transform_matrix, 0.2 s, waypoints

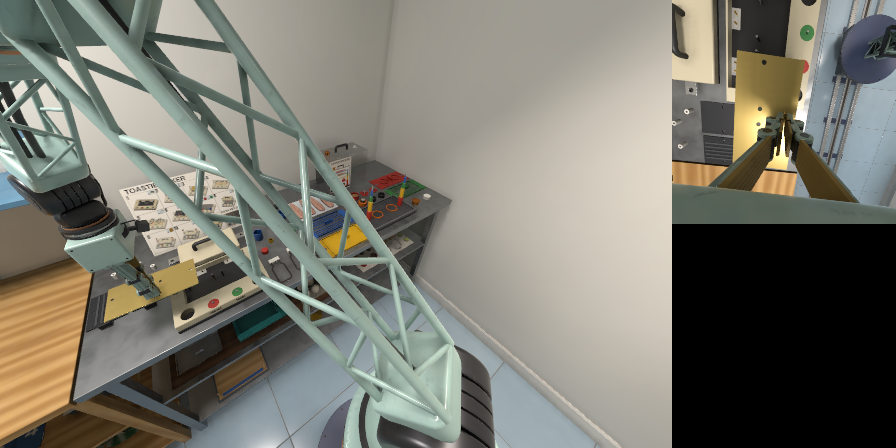R 659 387 182, -1 2 -100, -100 3 1, 2. Base. Camera 50 161 743, 63 -44 -65, -57 -82 0
matrix: -0.032 -0.999 -0.005 0.659 -0.999 0.031 0.017 0.387 -0.016 0.006 -1.000 0.182; gripper: 0.002
base: 0.000 0.000 0.000

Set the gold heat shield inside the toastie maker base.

matrix: -0.023 -1.000 0.004 0.674 -1.000 0.023 -0.001 0.326 0.001 -0.004 -1.000 0.182; gripper: 0.000
